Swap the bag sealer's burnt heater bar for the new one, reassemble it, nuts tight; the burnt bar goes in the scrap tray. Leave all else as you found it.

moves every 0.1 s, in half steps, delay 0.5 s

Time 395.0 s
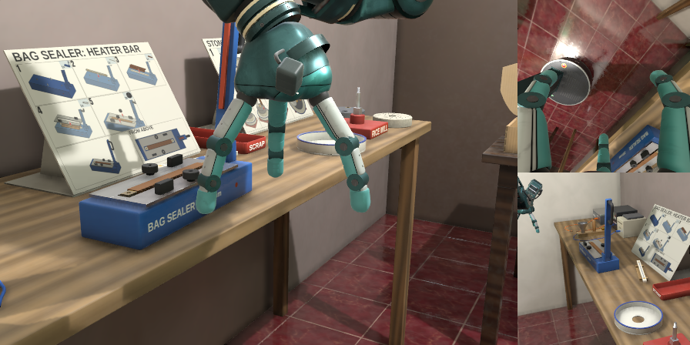C515 R505542394500600500412500547148t500416653i573542653m427542653e541490442

hold
R501502508500504500500t500506500i495497500m505497500
R503506518500512500500t500512500i490494500m510494500
R508510533500522498500t500511500i490494500m510494500
R513510551502530498500t500509500i491495500m509495500
R519510562502536498500t500506500i491495500m509495500
R520508568500538498500t500505500i491495500m509495500
R522506569500538498500t500505500i491495500m509495500
R522504569502538500500t500507500i491495500m509495500
R522502569502538500500t500508500i490494500m510494500
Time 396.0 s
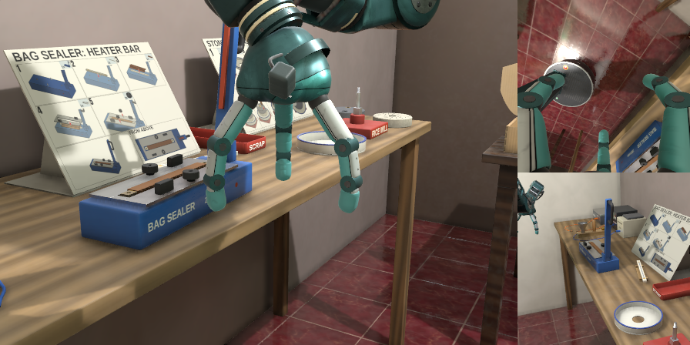C515 R506544398501600500418501557127t500428653i562536653m438536653e543493446

R522500571502538498500t500508500i490494500m510494500
R524500573502538498500t500508500i490494500m510494500
R524500571502538500500t500508500i490494500m510494500
R524500571502538500500t500508500i489494500m511494500
R524500571502538498500t500509500i489494500m511494500
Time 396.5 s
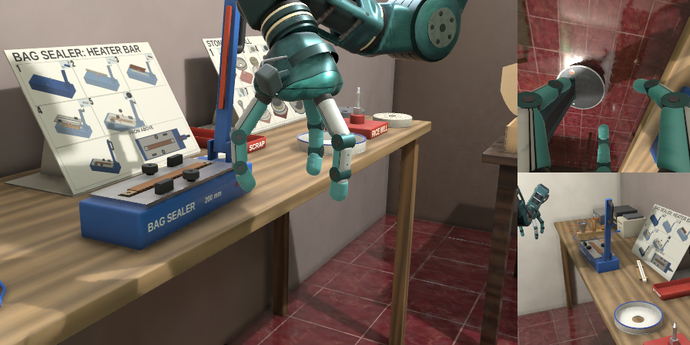C515 R512545416502600500442501581100t500438653i549528653m451528653e555504460

R524498569502538498500t500512500i489494500m511493500
R524498569502538500500t500512500i495497500m505497500
R526498569502538500500t500513499i495497499m505497499
R525500567502538500500t500513499
R525500567502538500500t500513496i481489492m519489492
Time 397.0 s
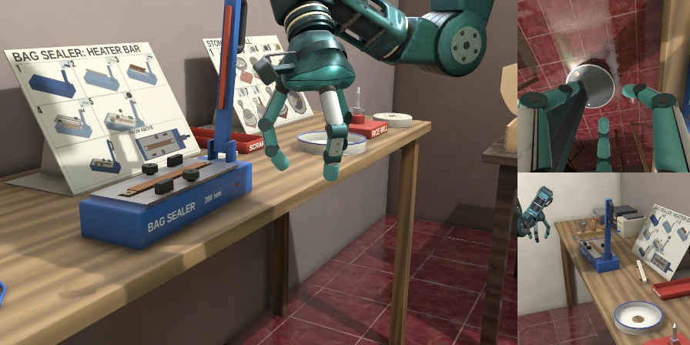C515 R518545435503600499474501596068t500450653i534519653m466519653e569510472

R525498567502538500500t500501500i499499500m501499500
R525498567502538498500t500502500i498499500m502499500
R523500565504538497500t500499502i508505503m492505503
R523500563504538499500
R524500561502538500500
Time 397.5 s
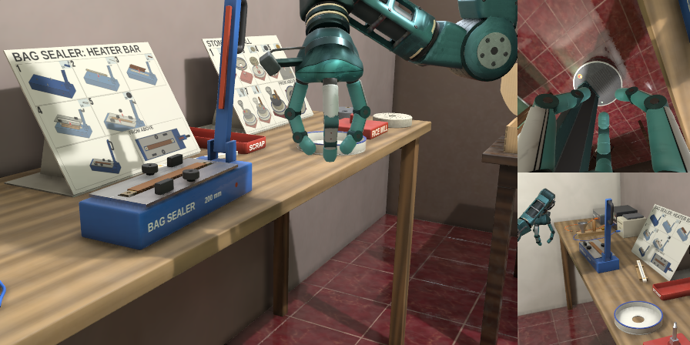C515 R525544453503600499509501600040t500470652i524514652m476514652e583512478

R524500561502538500500
R524500561504538499500
R524500561504538499500
R524502559504538497500
R524502557504538499500
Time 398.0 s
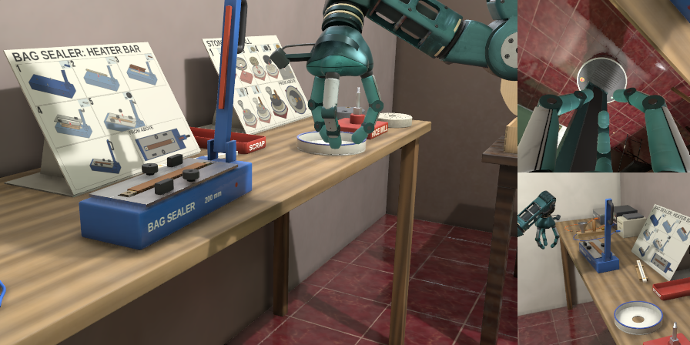C515 R531544471504600498543500590036t500473652i523513652m477513652e595512477

R526504557502538500500
R526504557502538500500
R525504555504538497500
R525504553504538499500
R525504553504538499500
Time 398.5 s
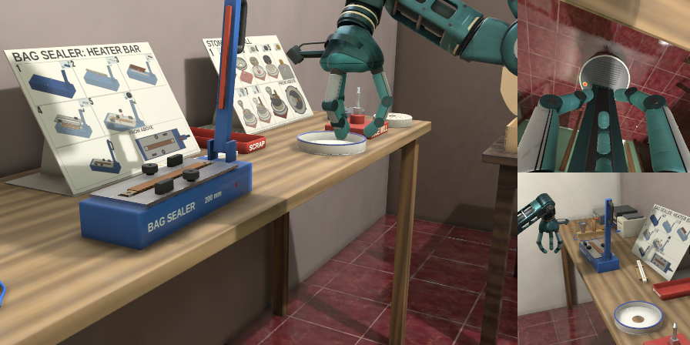C515 R538544486504600498572498570038t500473652i524514652m477514652e601511471

R525506553504538499500
R525506551502538500500
R525506551502538500500
R527508550504538499500
R526508548504538499500
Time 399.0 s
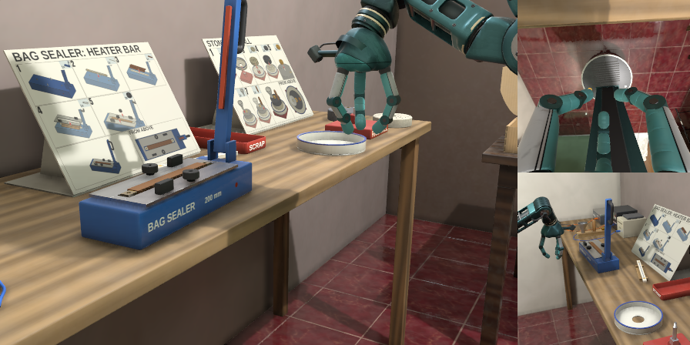C515 R545545501503600498591498541038t500473652i524514652m477514652e601510464

R528508548502538500500
R528508548502538500500
R530510548502538500500
R530512546504538501500
R532512545504540501500
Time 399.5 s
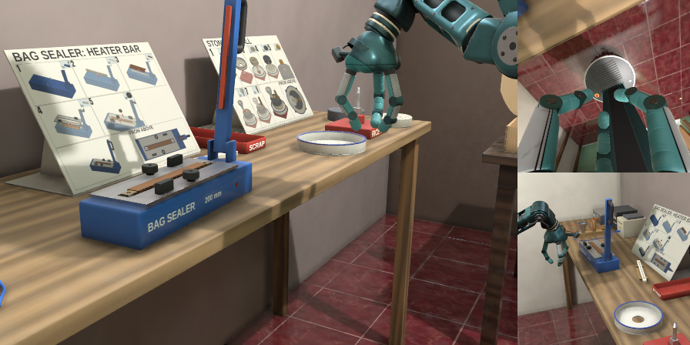C515 R552547514503600498600497507038t500473652i524514652m477514652e596510461

R532510543502536502500
R529508540502532502500
R521506527502522502500
R510502512
hold
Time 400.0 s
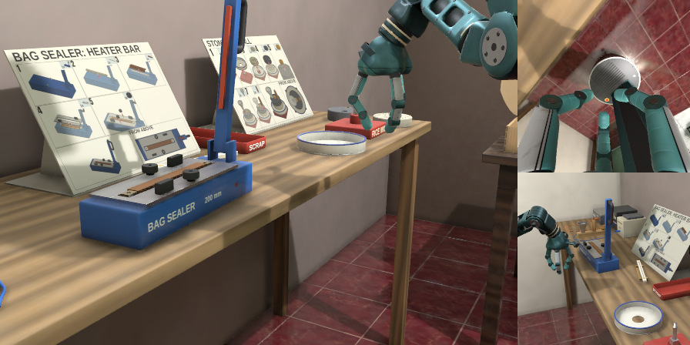C515 R559550527501600499596499471038t500473652i524514652m477514652e592510461

hold
hold
B501500503
B502500510
B503500521
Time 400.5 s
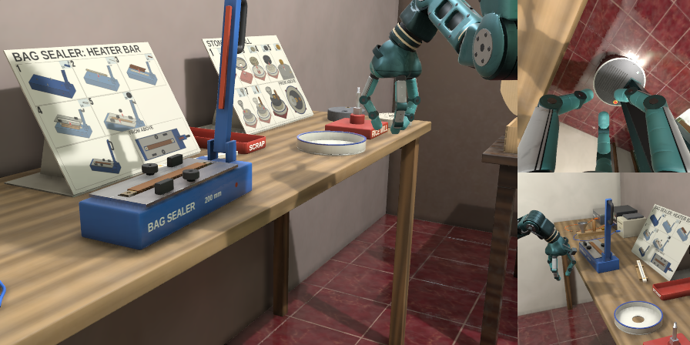C515 R565551534499600500588501453038t500473652i524514652m477514652e589511462

B505500532
R498502498 B508500541
B510500550
B511501558
B511501566
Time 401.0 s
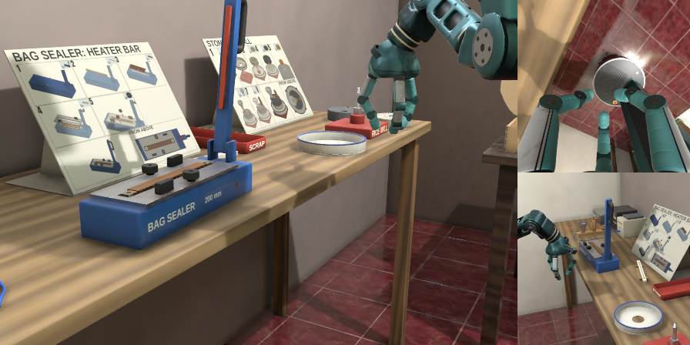C515 R563551533500600500589500455038t500473652i524514652m477514652e589511462

B512501571
B514501575
R500498498 B515501579
B515501582
B515501584
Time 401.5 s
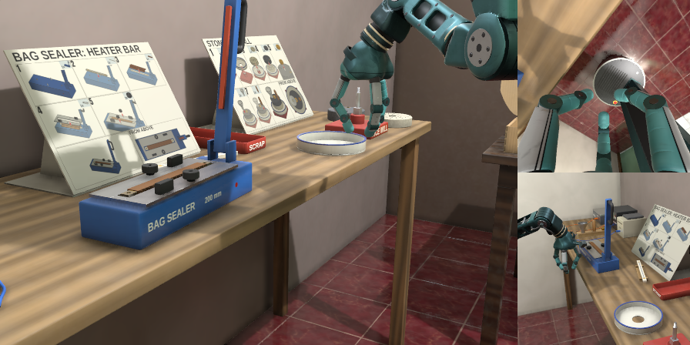C515 R548552527500600500596500471038t500473652i524514652m477514652e587511461

R500500500 B515501583
B515501581
B514501577
B513501573
B512501567
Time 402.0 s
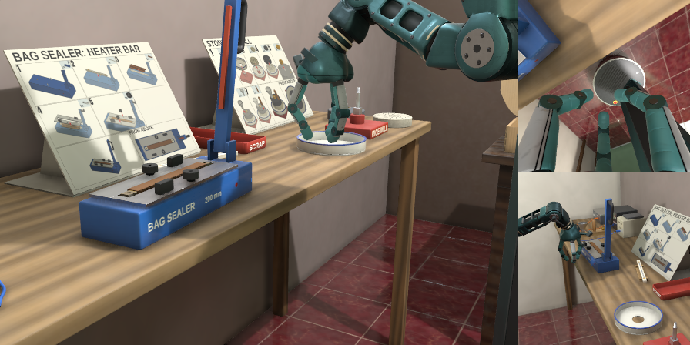C515 R527551511500600500600500499038t500473652i524514652m477514652e583511459

B511501559
B510501552
B508501543
B506500533
R500500502 B504500523
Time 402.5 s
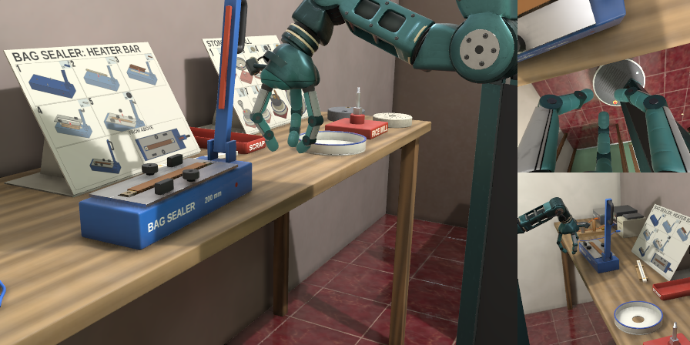C515 R511551490500600500596500528038t500473652i524514652m477514652e579511456

B503500513
hold
R500500502
hold
hold
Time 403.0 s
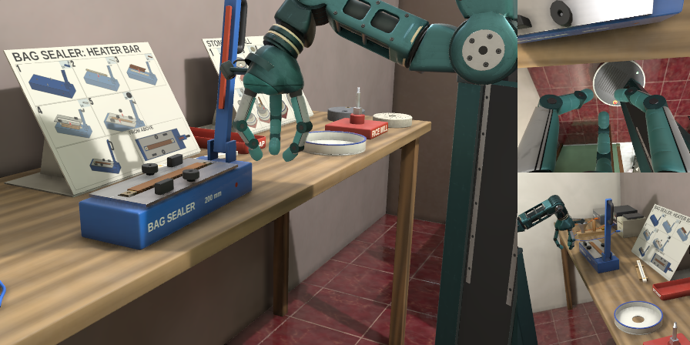C515 R505551476500600500590500543038t500473652i524514652m477514652e578511453

hold
R486498502500506500500
R471496507500512500500
R451496512500520500500
R438494517500526500500
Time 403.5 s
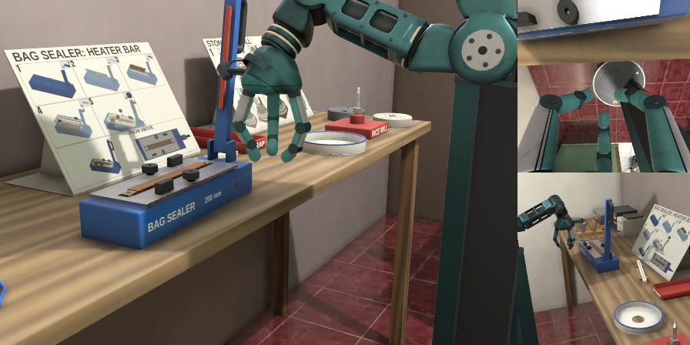C515 R504551475500600500590500544038t500473652i524514652m477514652e577511453

R426494519500530500500
R422494519500532500500
R424494519500532500500
R426492519500532502500
R438494515500528502500
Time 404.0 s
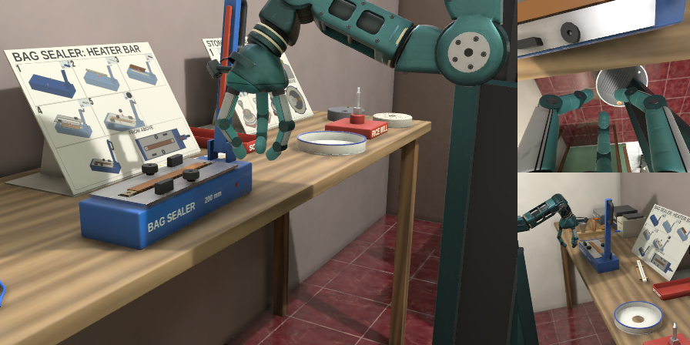C515 R497551477500600500594500534038t500473652i524514652m477514652e573512456

R453496510500520500500
R475496506500510500500
R490498504
hold
R502500500
